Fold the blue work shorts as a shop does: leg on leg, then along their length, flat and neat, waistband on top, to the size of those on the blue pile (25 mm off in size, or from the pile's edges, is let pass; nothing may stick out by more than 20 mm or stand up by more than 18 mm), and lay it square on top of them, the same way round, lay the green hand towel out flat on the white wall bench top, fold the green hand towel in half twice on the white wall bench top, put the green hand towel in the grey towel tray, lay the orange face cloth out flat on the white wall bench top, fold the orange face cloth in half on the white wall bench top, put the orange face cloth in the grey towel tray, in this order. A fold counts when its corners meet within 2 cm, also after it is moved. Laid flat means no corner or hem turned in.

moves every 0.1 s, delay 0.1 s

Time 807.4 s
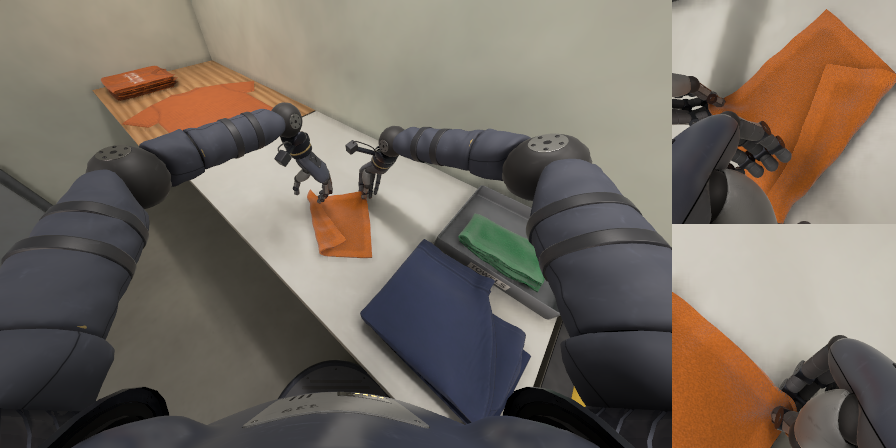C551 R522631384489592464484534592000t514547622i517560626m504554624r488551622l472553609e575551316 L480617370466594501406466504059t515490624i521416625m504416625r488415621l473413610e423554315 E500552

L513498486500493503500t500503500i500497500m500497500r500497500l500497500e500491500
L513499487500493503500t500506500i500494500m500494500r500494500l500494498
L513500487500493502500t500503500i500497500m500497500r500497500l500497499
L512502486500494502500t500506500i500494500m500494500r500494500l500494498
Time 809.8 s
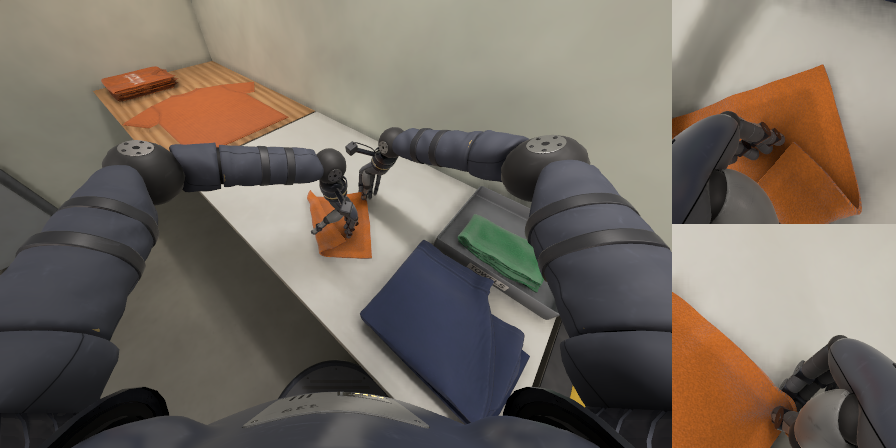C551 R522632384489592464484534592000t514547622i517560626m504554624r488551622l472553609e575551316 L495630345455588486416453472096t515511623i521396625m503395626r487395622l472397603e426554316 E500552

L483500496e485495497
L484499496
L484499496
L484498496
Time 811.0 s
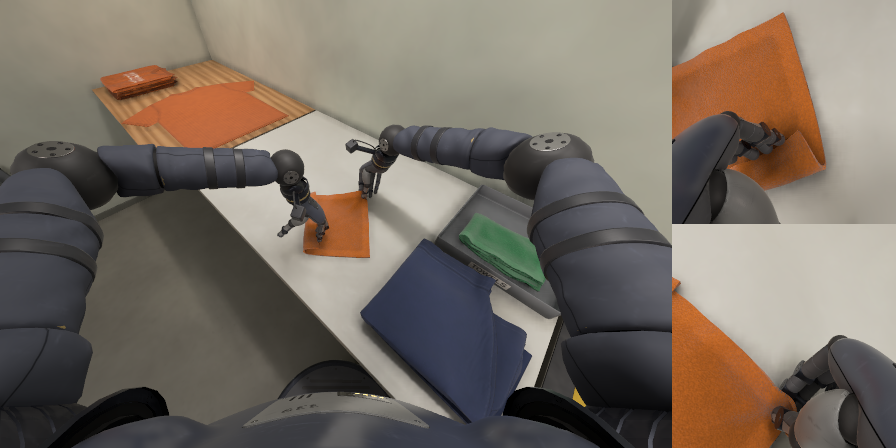C551 R522630384489592464484534592000t514547622i517560626m504554624r488551622l472553609e575550316 L474627341455589489414454478096t515511623i521396625m503395626r487395622l472397603e406550310 E500552

L497500499
hold
hold
L494500501500502501500e498496499
L487499503500504500500
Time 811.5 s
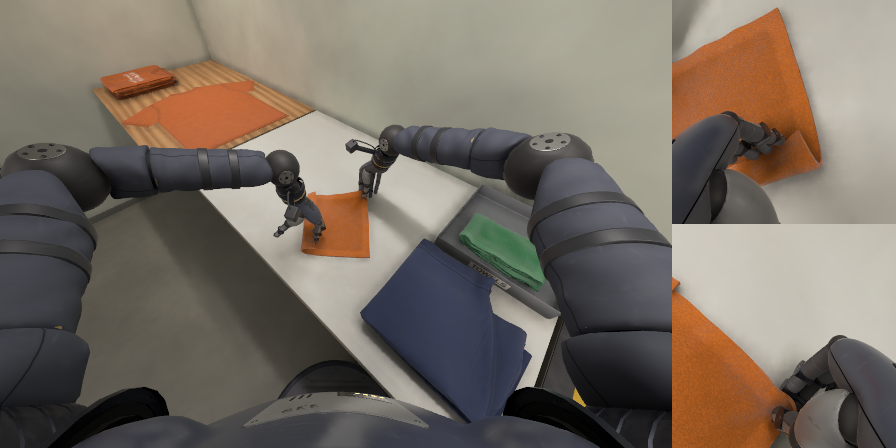C551 R522630384489592464484534592000t514547622i517560626m504554624r488551622l472553609e575550316 L473627341455588489414453479096t515511623i521396625m503395626r487395622l472397603e405550309 E500552

L484499504500505500500
L484500503500505500500
L484499503500505500500
L485499503500505500500
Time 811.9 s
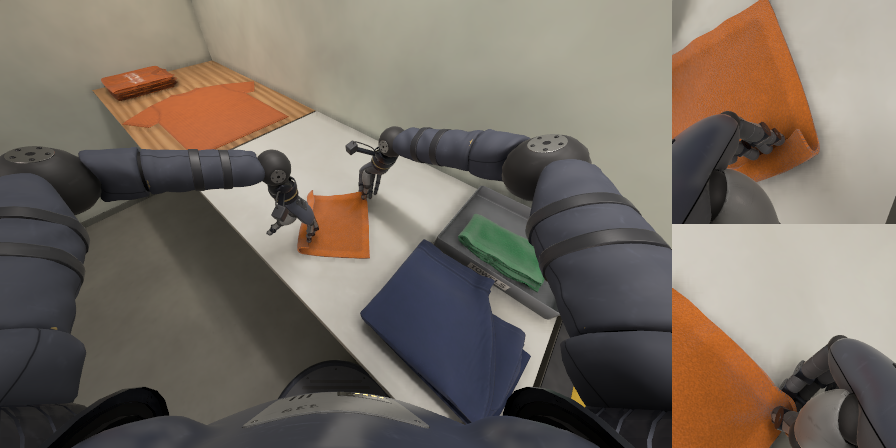C551 R522631384489592464484534592000t514547622i517560626m504554624r488551622l472553609e575551316 L466628342454588493413453485096t515511623i521396625m503395626r487395622l472397603e401550307 E500552

L485499503500504500500
L485498503500504500500
L484498504500504500500
L485498504500504500500
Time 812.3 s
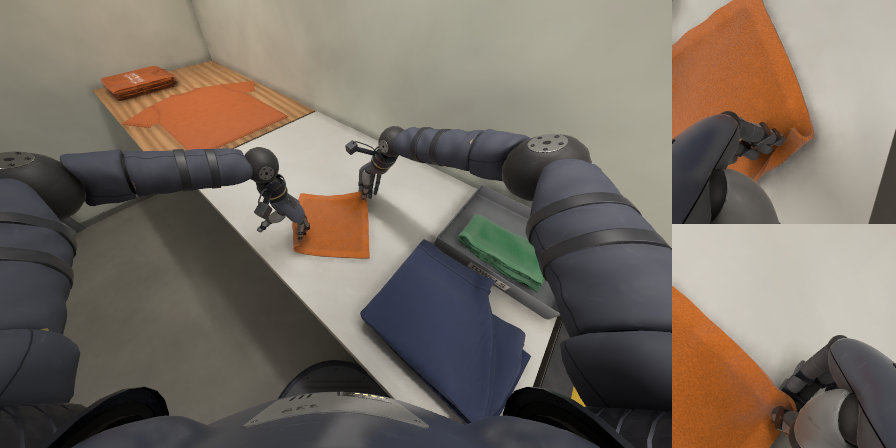C551 R522631384489592464484534592000t514547622i517560626m504554624r488551622l472553609e575551316 L459627344454588496412453491096t515511623i521396625m503395626r487395622l472397603e397551304 E500552

L485498503499503500500
L485498503499503500500
L484498504500502499500e491497494
L484498504501502499500
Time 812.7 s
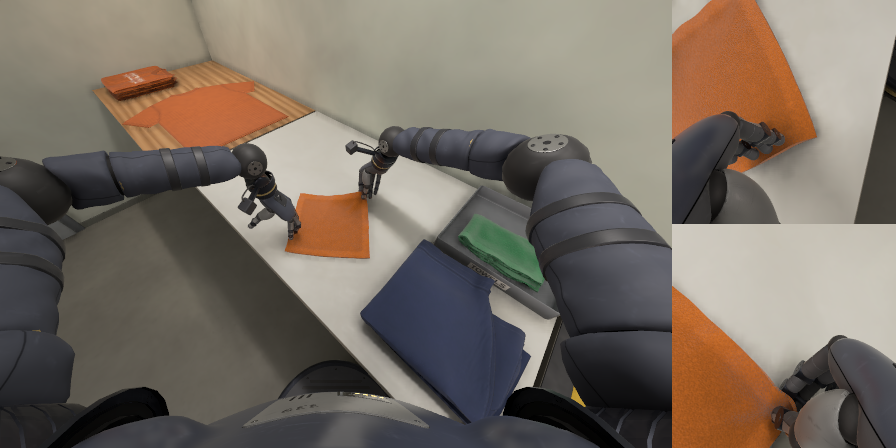C551 R522631384489592464484534592000t514547622i517560626m504554624r488551622l472553609e575551316 L453627345454589497412454495096t515511623i521396625m503395626r487395622l472397603e393550301 E500552

L485496504500501498500
L486495503500501498500
L486493503500500498500
L487492503500500498500
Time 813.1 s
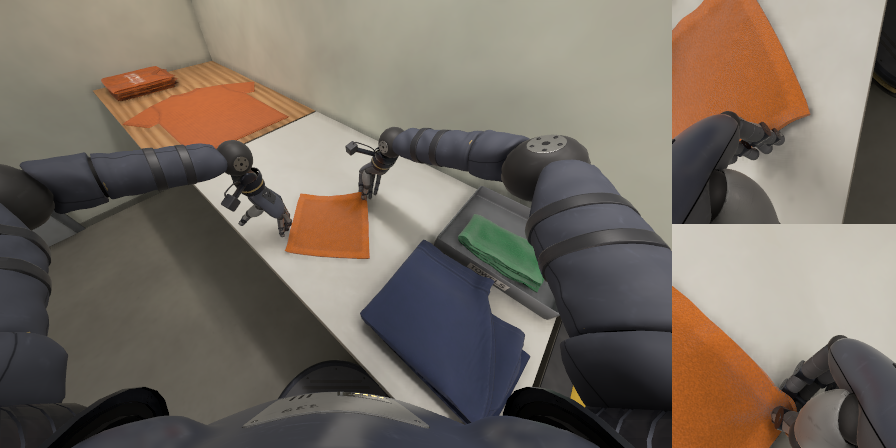C551 R522631384489592464484534592000t514547622i517560626m504554624r488551622l472553609e575551316 L446625347456590499410456497096t515511623i521396625m503395626r487395622l472397603e389550298 E500552

L492494502
hold
hold
hold
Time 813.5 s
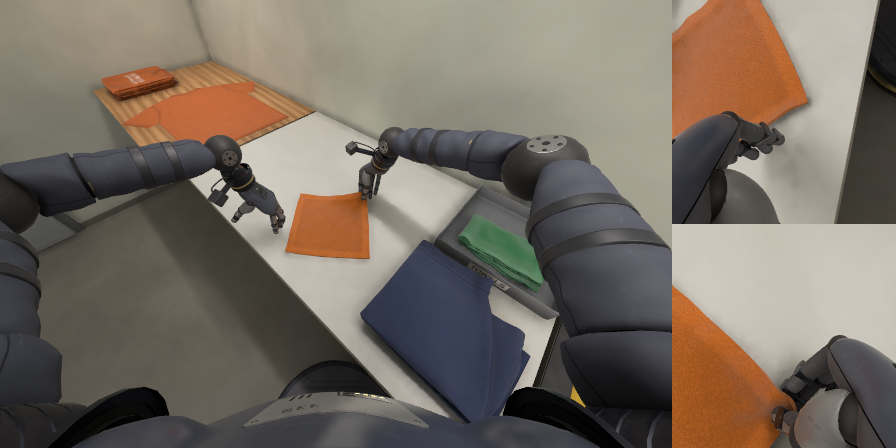C551 R522631384489592464484534592000t514547622i517560626m504554624r488551622l472553609e575551316 L444623348458591498409458497096t515511623i521396625m503395626r487395622l472397603e388550297 E500552

R500501500t505524487i502479492m501493497l500501500 L504496509501493498500t500497501i500502501m501503500r500503500l500502501
R500503500t503510495i502487495m500498498r500504500l500504500 L508492517502485496500t500495501i500504500r500504500
R500504499t501493501i503497498m500504500r500508500l500507500 L511491520502482495500i500504500m500504499r500505500l500502501
R501504498t501488503i503500500m500505501r500508500l500507500 L511492521503482495500t500494501i500505500m500504500r500505500
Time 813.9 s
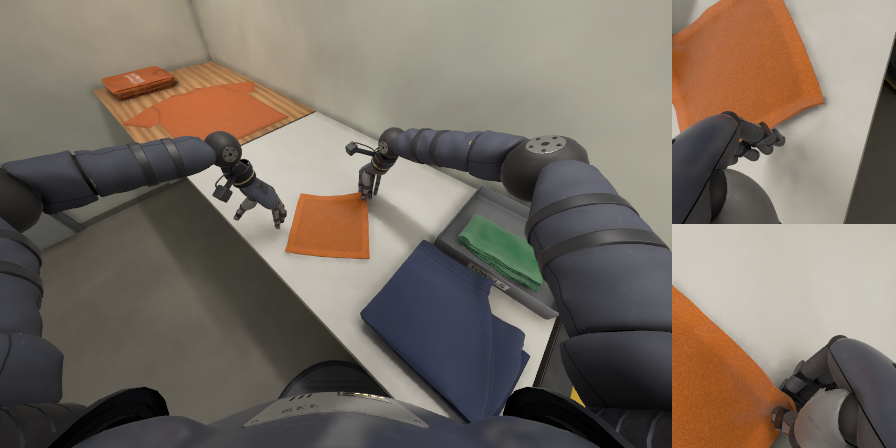C551 R522632384489593464484534592000t515546622i519560626m504554625r488552622l472555609e575552316 L446621352462592494409461483093t515507624i521400626m504398626r487398622l472399604e390550299 E500552

Rt500482503i502504500m501510501r500508500l500509500e501501500 L510493520503482495500t500496500m500505500r500505500e507496505
R501501498t500485502i501504500m500506500r500505500 L510493520502482496500t500495501m500501501r500506500l500504502
R500500498t500490501i500506500m500507500r500508500l500508500 L509494520502482496500t501484501i500508501m500504500l500506503
R501499499t500498500i500502500m500502500r500504500l500504500 L510495520503483495500t500496500i500505500m500504500r500505500l500501501
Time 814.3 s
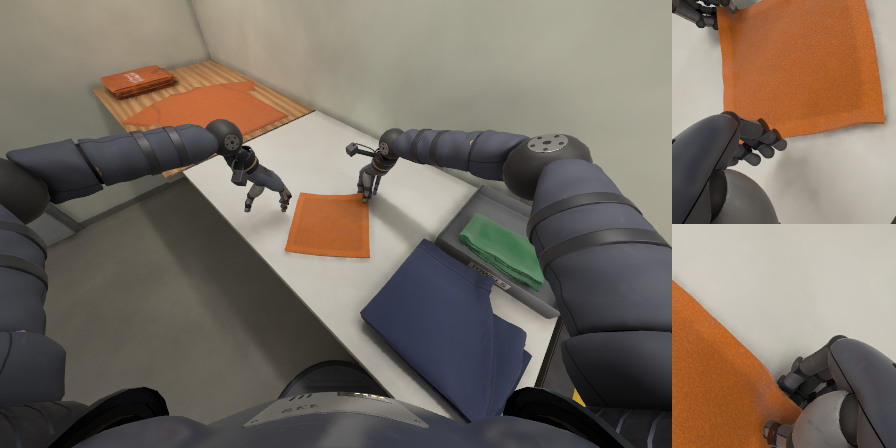C551 R522632383489592464484534592019t515529625i521563625m504563625r488562621l472564609e575550316 L451617361470595488415468458084t515502625i521403626m504402626r487405622l472401605e393547301 E500552

R502500501t500496500i500506500m500506500r500507500l500507500 L510498519503483495500l500502501
R503500503t500498500i500503500m500503500r500504500l500503500 L509498520503482495500t500501499i500502499m500505500r500505500l500503501
R503500505t500494500i500506500m500506500r500507500l500506500 L509500520503482496500i500503500m500505500r500504500l500504502
R504499508t500497500i500503500m500502500r500503500l500503500 L510501520503483496500t500497500i500505500m500505500r500505500l500505502
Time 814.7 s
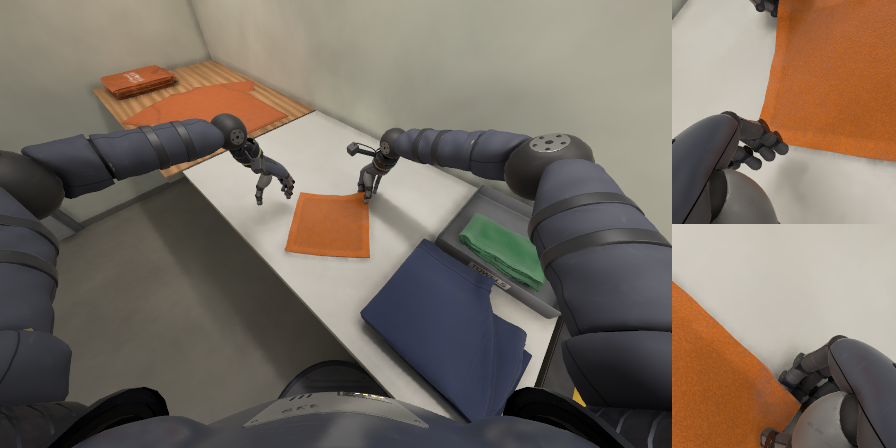C551 R523632384489592464484534592028t515525625i521568625m504568625r488569622l472571609e575551316 L455616370481597485427476436073t515496625i521410625m504407625r487410621l472407608e396548303 E500552

R504498510t500495500i500506500m500506500r500505500l500506500 L510503519502483495500t500496500i500505500m500505500r500504500l500505501e510500507
R504498511t500496500m500504500 L509504519502482495500t500496500i500504500m500505500r500505500l500505501e511500508
R503496511r500503500 L509505519503482496500i500504500m500505500r500504500l500505500e511501507
R502493511 L510507519503483496500t500496500i500505500m500505500r500505500l500505500e511503506
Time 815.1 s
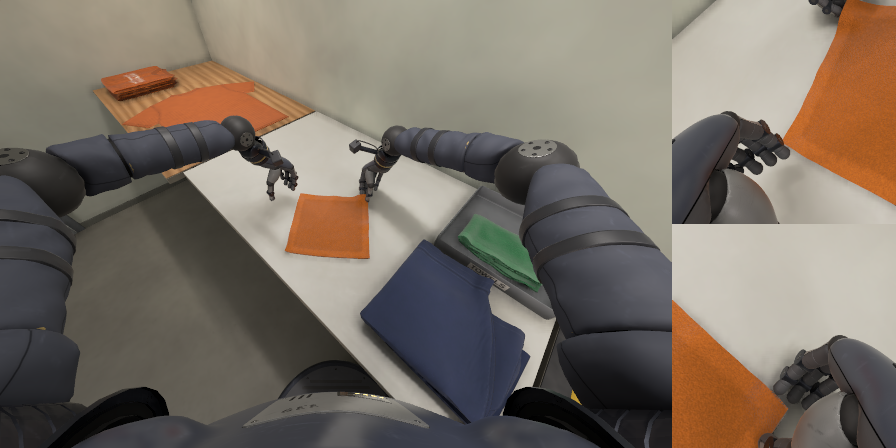C551 R525633388489592463484534592039t515520625i521574625m504574625r488574622l472576609e572554317 L460619378492598484445482418062t515492625i521415625m504414626r487415621l472413609e401550307 E500552

R502489511 L510507520503483495500t500496500i500505500m500505500r500504500e512503507
R502486509 L509507520503482495500t500496500i500505500m500505500r500505500l500505500
R502485506 L510508518503482496500t500496500i500504500m500505500r500504500
R501485504 L509508517502483496500t500496500i500503500m500504500
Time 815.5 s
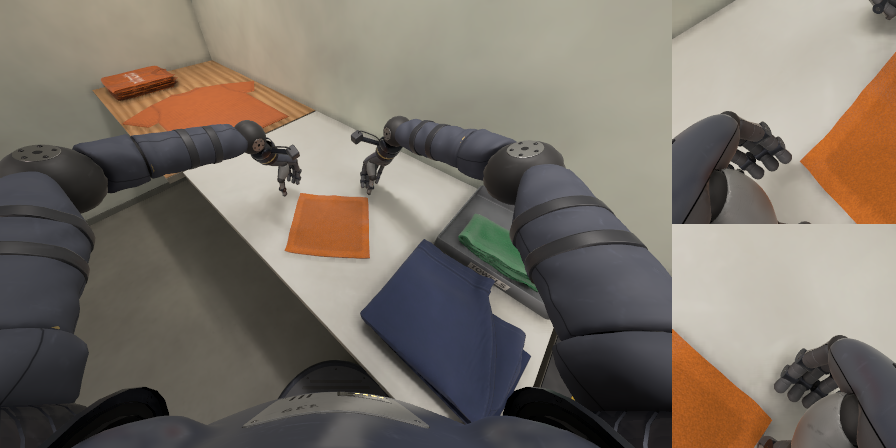C551 R526627392489592464484534592040t515519625i521574625m504574625r488575622l472577609e569553317 L464622387502599488468489406052t515488625i521421625m504419626r488421622l472419609e407551310 E500552

R500490502 L506505511501490497500t500499500i500501500m500501500
L502502504501497499500t500491499i500506499m500503499
Lt500498500i500501500m500501500
Lt500492499i500504499m500503499
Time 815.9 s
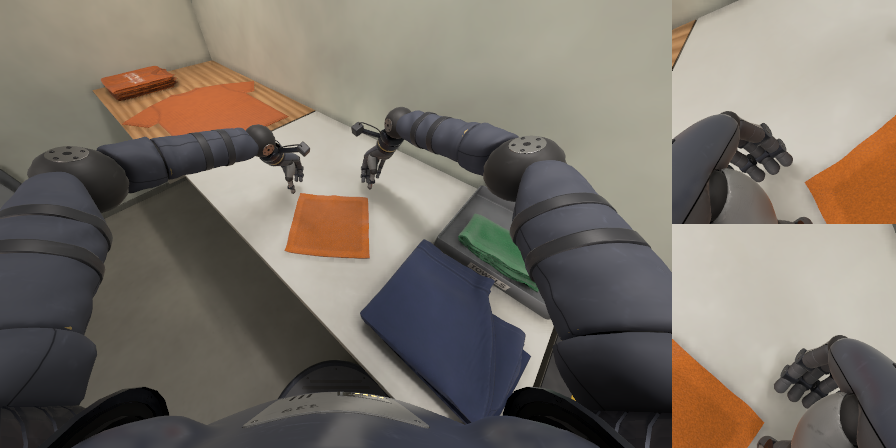C551 R526624393489592464484534592040t515519625i521574625m504574625r488575622l472577609e569552317 L466624391507599490479491403043t515482624i521425625m504423625r488422622l472420609e409552311 E500552

Lt500502500i500497500m499500500
hold
Lm500499501
hold
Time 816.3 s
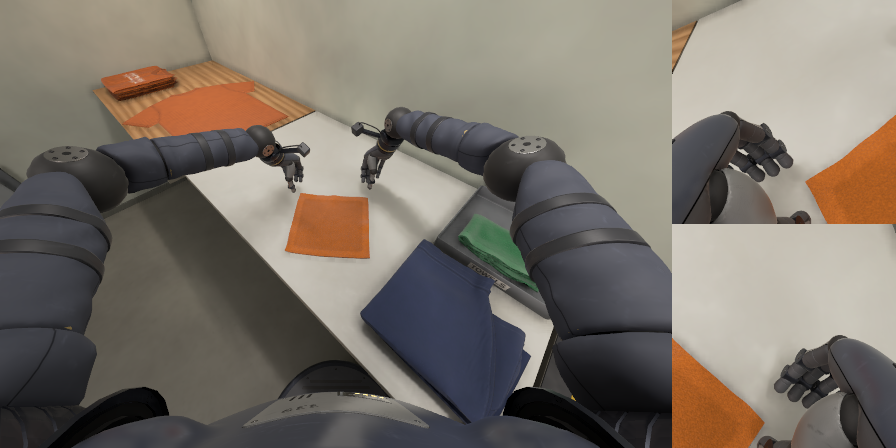C551 R526624393489592464484534592040t515519625i521574625m504574625r488575622l472577609e569552317 L466624391507599490479491403044t515482624i521423625m504423625r488422622l472420609e409552311 E500552

hold
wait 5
R498503497506502498500 L504503502501499500500m500501499r500501500l500501500
R495506493511505497500 L508507504503498500500t500499500i500502500r500502500l500502500
R495508491513506498500 L510509504504498500500t500495499i500501500m500502499
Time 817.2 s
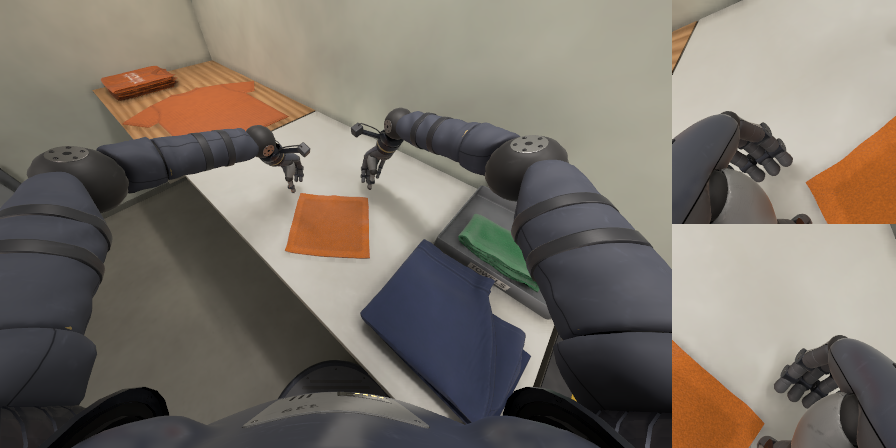C551 R525625392490595469486529595040t515519625i521574625m504574625r488575622l472577609e573549317 L467625391507599491480492402044t515483624i521423625m504424625r488423622l472421609e411553311 E500552

R495508491514506498500 L509509504504499500500t500498500i500502500m500502500r500502500l500502500
R495508492514505497500e508487497 L506509503504499500500t500496500m500501500
R495507493513505498500e507495498 L505508503504499500500t500490499i500505500m500503500
R497508495511505498500e507503498 L504508502503499500500t500499500i500501500m500500501r500501500l500501500
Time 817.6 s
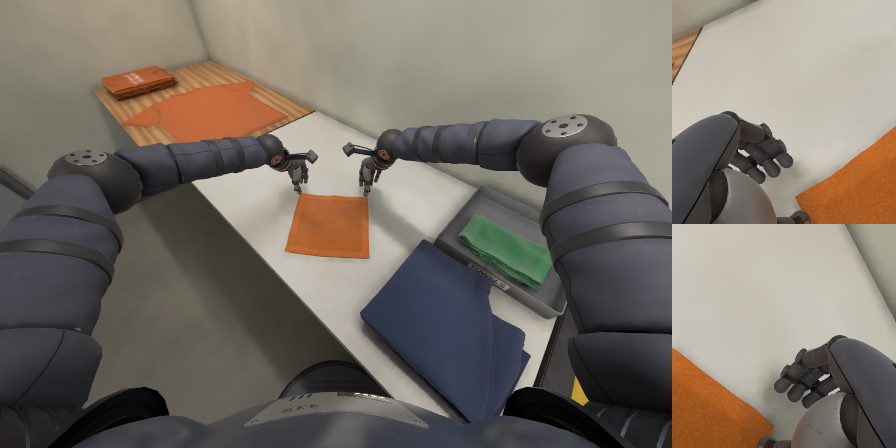C551 R523628390492599490495510599040t515519625i521574625m504574625r488575622l472577609e577543315 L471628393507600497482498402039t515479624i521425625m504426625r488425622l472423609e413555312 E500552

R499509497509504499500e506509499 L503509500503499500500t500493499i500504500m500503500
R500512499506503499500e502511500 L501512500t500506501i500499500m500499500
R500513500 L499513500
R499511500500500500500 L499511500
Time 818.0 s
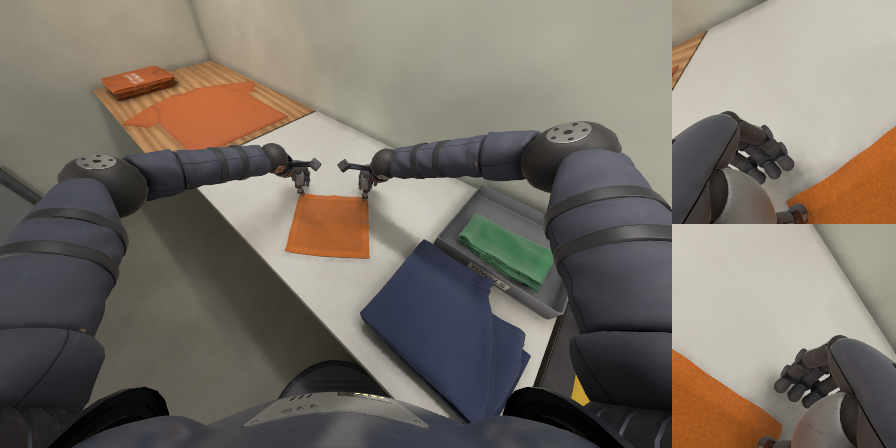C551 R522633389493600502500498600040t515519625i521574625m504574625r488575622l472577609e578547315 L472633394507600500483501401033t515476624i521428625m504427625r488426622l472424609e414558313 E500552

R500507501 L500507500
R500505500 L501505499
R500504500 L500503499e502498501
R500502500 L500502500
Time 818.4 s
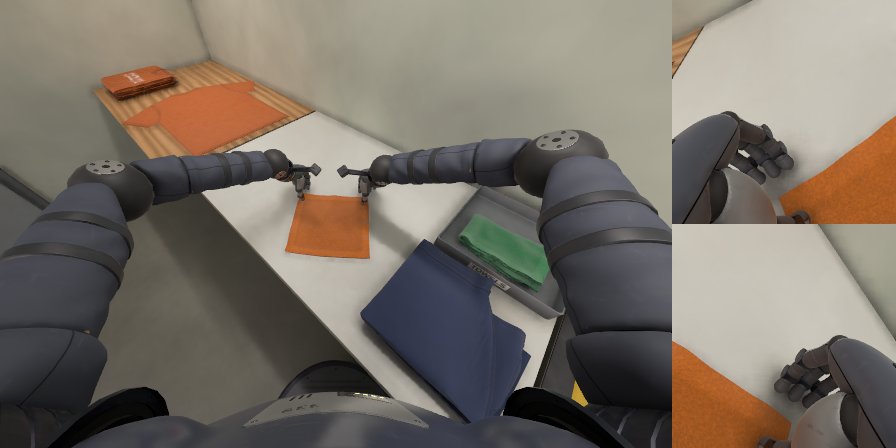C551 R522636389493600501500499600040t515519625i521574625m504574625r488575622l472577609e578549316 L472636394507600500483502401038t515480624i521427625m504426625r488426622l472424609e414559313 E500552

L500502500
R500502500 Lt499501500
hold
Rt500501500
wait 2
R500502499t500503500i500498500r500494500l500494500 L499502499499500500500t500499500r500505500l500505500
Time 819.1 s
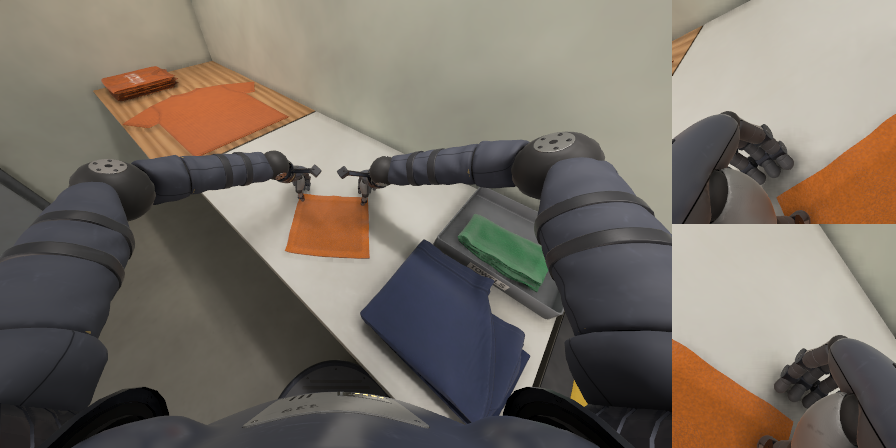C551 R522637389493600501500499600040t515520624i521574625m504574625r488575622l472577609e578550316 L472636394507600500483501401038t515479624i521427625m504426625r488426622l472424609e415559313 E500552

R500502498499500500500t501508499i500496500m500498500 L499502498t500494499i500502500m500501500
R500502497t500505500i500495500m500495500r500496500 L499502498499500500500t500496500i500504500m500505500
R500502498499500500500t500504500i500495500r500497500l500497500 L499502498r500504500l500503500
R500501498500500500500t500502500i500496500m500495500 L499501498t500498500i500504500m500504500
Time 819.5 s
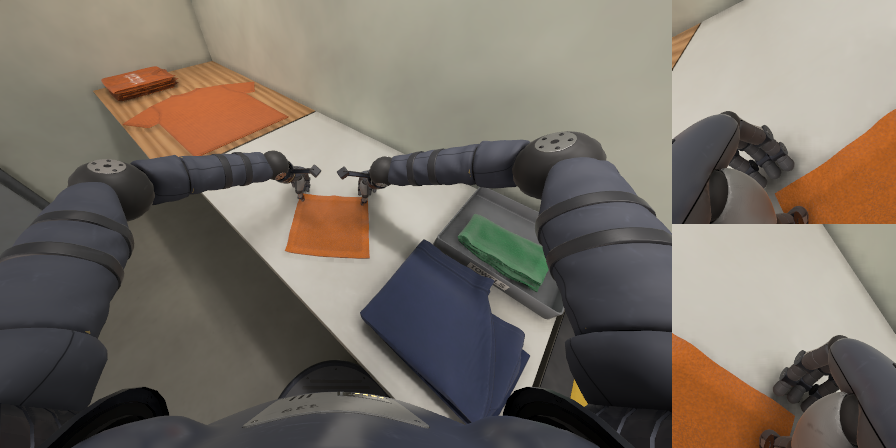C551 R522637388493600500500500600030t515525624i521569626m504571625r488569622l472571609e578549316 L471637393507600499483500401030t515475624i521430625m504429625r488431622l472429609e414559313 E500552

R501501498502500500500i500498500m500499500r500495500l500496500 L499501497502500500500t500498500i500503500m500505500r500504500l500504500
R501501497505500500500t501507499i500496499m500498500r500495500l501495500e509506498 L499501497505500499500t500498500i500504500
R501500496509500500500t500503500i500495500m500495500 L499500496509500499500m500505500r500504500l500504500
R501500495512501500500 L499500495512500498500t500498501i500504500m500504500
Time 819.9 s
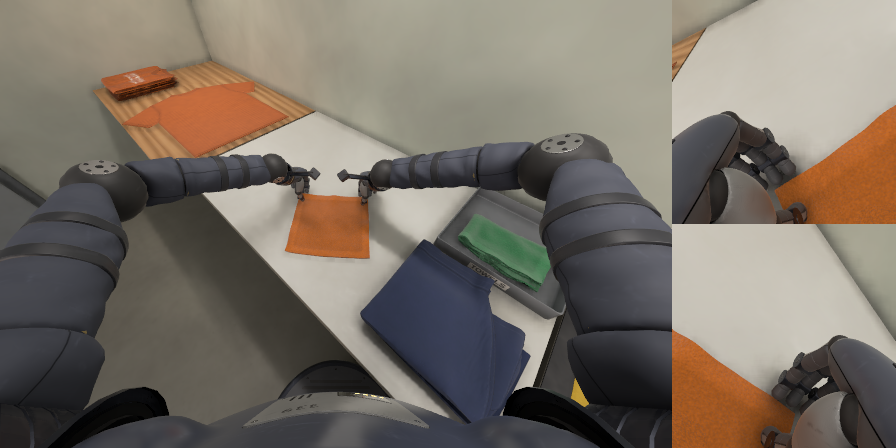C551 R522636387493600507499493600022t516530624i521565625m504567625r488564622l473566609e581550315 L471636392508600506483507402023t516472624i521434625m504434625r488435622l472433609e411559311 E500552

R500500495514501500500t499502501i500496500m500495500r500498500l500498500e515515495 L499501495514500497500i500503500m500505500r500504500l501504500e489507495
R500501495515500500500m500496500e514518494 L499501495515500497500t500498501i500504500e482519488
R500501495515500500500t500502501 L499501494515500497500t500497500i500503500
R500501497510500500500t500504498i500496499m500498499r500494500l500494500 L498502497510500498500t500495499r500504500l500504500
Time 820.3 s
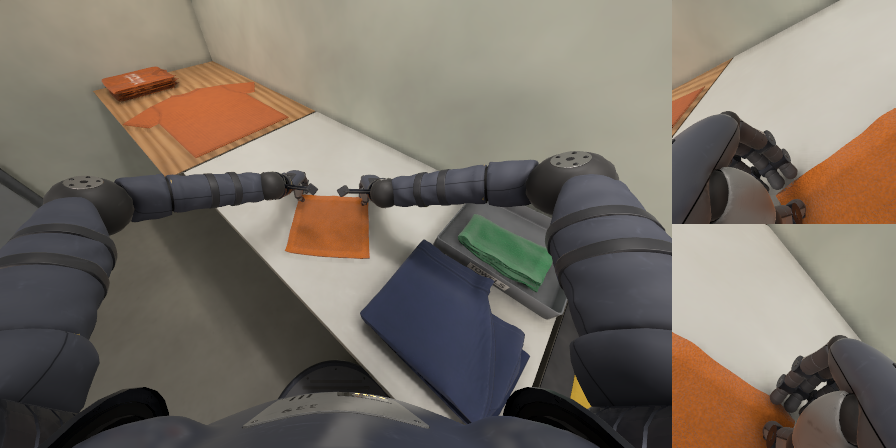C551 R522635386493596528500472596013t515534624i521561625m504562625r488562622l473564609e586556313 L471635390511596527483528406014t515468624i521438625m504439625r488439622l473436609e403566307 E500552

Rt501510497i500492498m500496499r500493500l500493500 L499502500t501490497i500505499m500503499r500505500l500505500
Rt501511496i499491498m500496499 Lt501485495i500508497m500505498
Ll500503500
Rt499492503i500506502m500502501r500505500l500506500 Lt501493498i500504499r500501500
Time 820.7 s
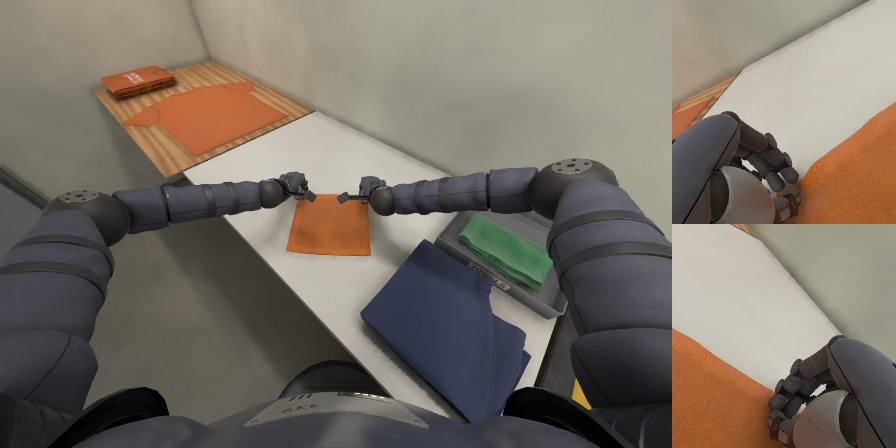C551 R522636385493595531500469595000t516543621i520554624m504558624r488555622l473557609e587558312 L471636390512595530484531407000t516457621i521443623m504443623r488444622l473441609e402568305 E500552

Rl500506500 Lt500498500i499502500m500501500r500501500
Lt500500501l500501500
Rt500495501 Lt500501501r500502500l500502500
Rt500495501r500501500 Lt500502501i500501500m500500501r500502500
Rt500495501 Lt500503501r500502500l500502500
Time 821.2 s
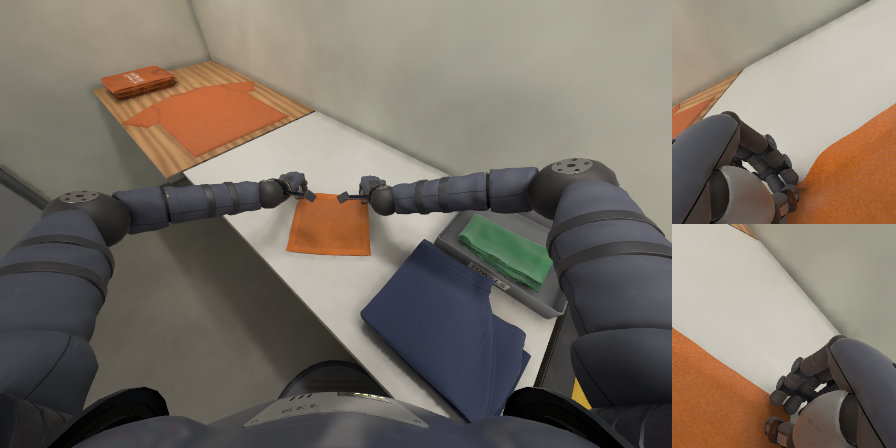C551 R523635385493595531500469595010t515535624i521560625m504560625r488561622l472563609e587558312 L471635390512595530484532407000t515458622i520444624m504444624r488446622l472444609e402568305 E500552

Rt500492501i500503500m500503500r500503500l500503500 L500500501499500500500t500503501
R500500501497500500500t500491501 L500499502497500500500t500505502i500498501m500498501r500498500l500498500
R500499503495500500500t500489501i500505500m500505500r500504500l500504500 L501498503495500501500t500508502i500495501m500495501r500493500l500493500
R500499504494500500500t500489501r500503500l500503500 L501498504494500501500t500512502i500491501m500491501r500489500l500492500
R500499504494500500500t499489500i500505500m500505500r500505500l500504500 L501497504494500501500t500508501i501495501m500494501r500492500l500493500
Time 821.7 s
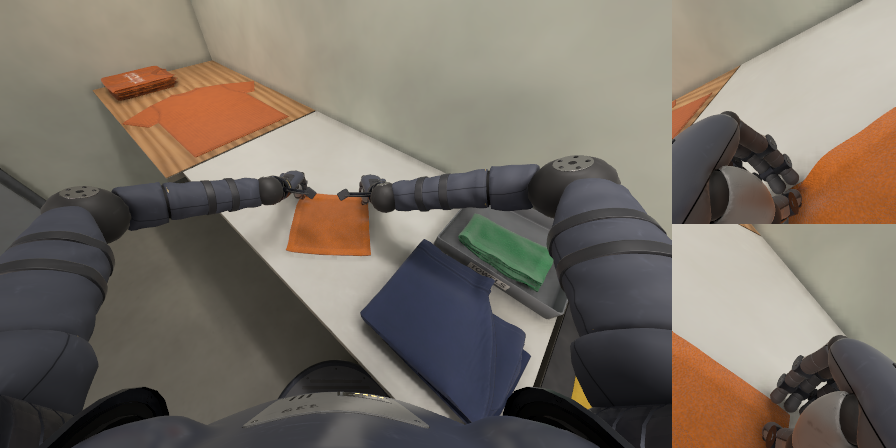C551 R523635386493596526500473596021t515529624i521564625m504564625r488565622l472567609e586556313 L471635391511596525483527405008t515464624i521441625m504441625r488442622l472440609e405564307 E500552

R500498504494500500500t500490500l500504500 L501498504494500501500t500510500i500493500m500492500r500491500l500492500
R500497504494500500500t499491500i500504500m500504500r500504500l500504500 L501497504494500501500t500505500i500497500m500497500r500496500
R500497505493500500500 L501497504493500502500t500506500i500494500m500495500r500494500l500493500
R500497504492500500500t500498500e491488504 L500497504492500502500m500497500e513484508
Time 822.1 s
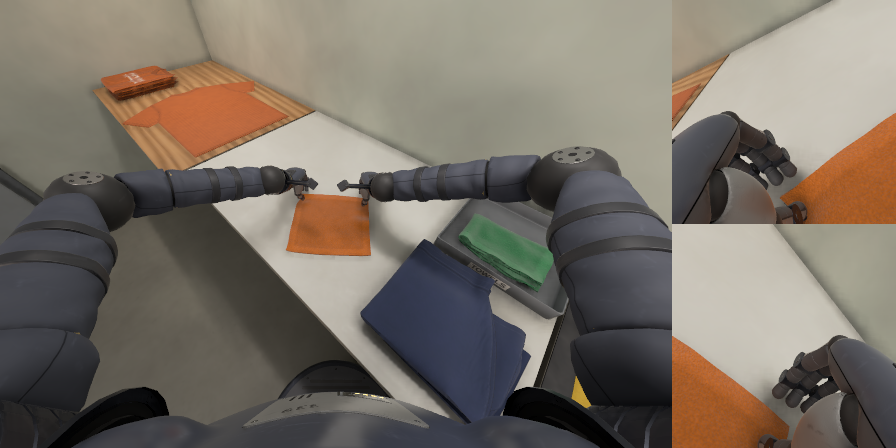C551 R523634387493598517500483599036t515518624i521569625m504569625r488569622l472571609e584552314 L471634392510598516483518403025t515473624i521433625m504433626r488433622l472432609e408559310 E500552

R500497503491500500500t500505500 L500497503491500502500e513484507
R500497502492500500500t500507500 L500497502492500501500
hold
R500499500t500503500
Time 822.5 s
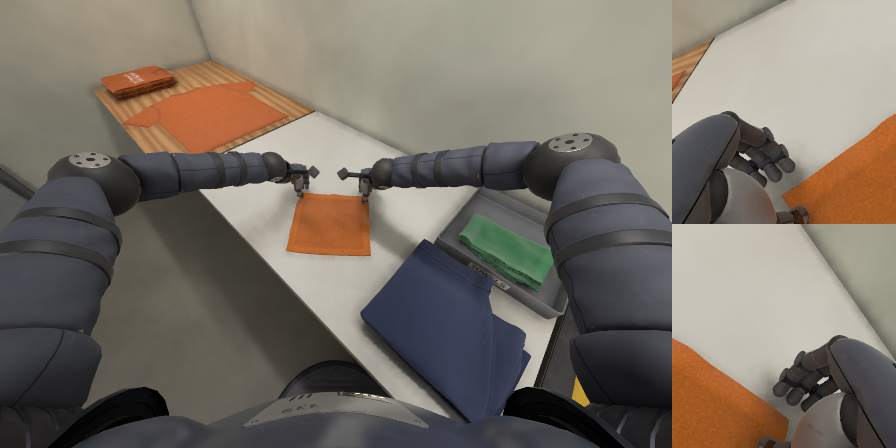C551 R522633388493600505500495600033t515522624i521570625m504570625r488570622l472572609e581549315 L471633393508600504483506402031t515476624i521430626m504430626r488430622l472428609e412555312 E500552

hold
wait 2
Rt500501500i500499500m500499500r500499500 L500500499499500500500t500499500i500501500m500501500r500501500
R500500498499500500500 L500500497499499501500
R501500496499500499500l500499500 L500500495t500498500r500502500l500501500
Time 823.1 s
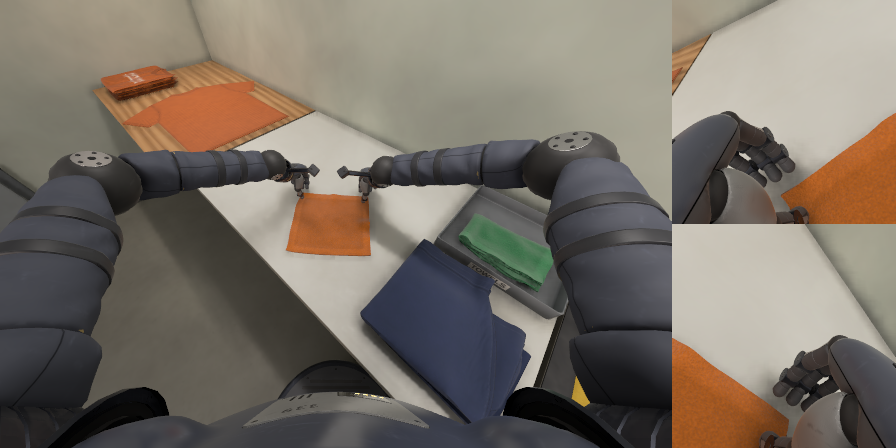C551 R522633388493600505500495600031t515524624i521570625m504570625r488570622l472572609e581549315 L471633392508600503483505402030t515476624i521430626m504431626r488430622l472428609e412555312 E500552

R501500495499500498500t501505499i500497499m500499499r500499500 L499500494499499502500t500499500i500501500m500501500r500501500
R501501495t500503500i500498500m500498500r500498500l500498500 L499501494499499502500r500502500l500502500
R500502495498500499500t500504500i500498500m500499500l500498500 L500502494499498502500t500495499i500503499m500502499
R501504496498500498500t501509498i500495499m500497500 L499504495499498502500t500499500i500501500m500501500
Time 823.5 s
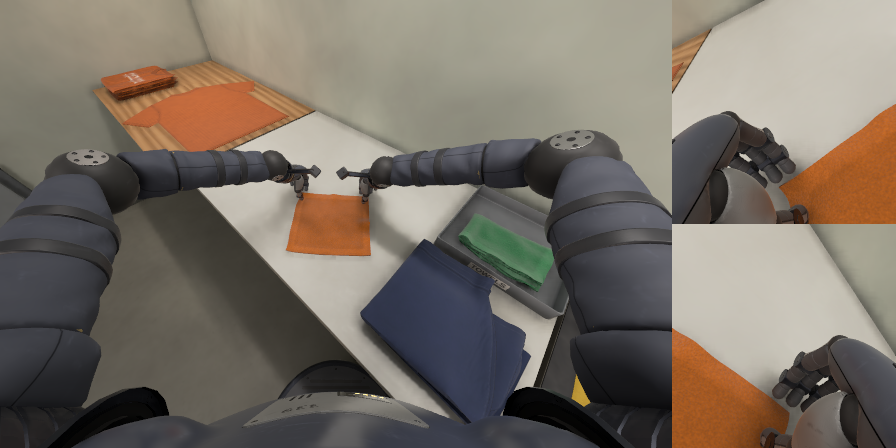C551 R523633386495600504500496600026t515527624i521567625m504568625r488568622l472571609e581548315 L471633390505600503485503401028t515475624i521431626m504432625r488432622l472429609e412554312 E500552

R500505498t500502500i500499500m500499500 L500505497499499501500t500494499i500503500m500502500r500505500l500506500
R500506499t500498500i500501500 L500506499t501491498i500505499m500503499r500505500
R500504500 L500505500t500501500i500501500m500501500r500499500l501500500
R500503500 Li500499500m500499500r500497500
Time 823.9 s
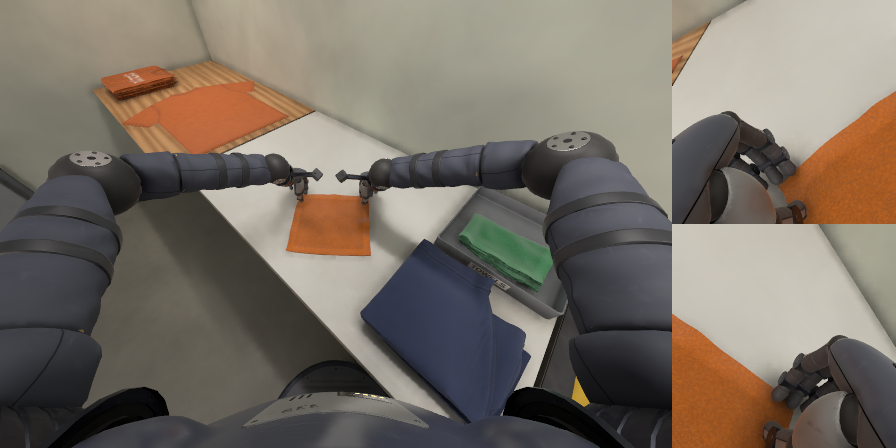C551 R523636385497600502500498600022t515530624i521566625m504566625r488567622l472570609e581549315 L471636389504600502486502401017t516467623i521436625m504434625r488437622l472435609e412555312 E500552

R500502500 L501501500l500496500
Rt500498501 Lt499505501m500499500
Rt500497501 L500502500
Lt500504501
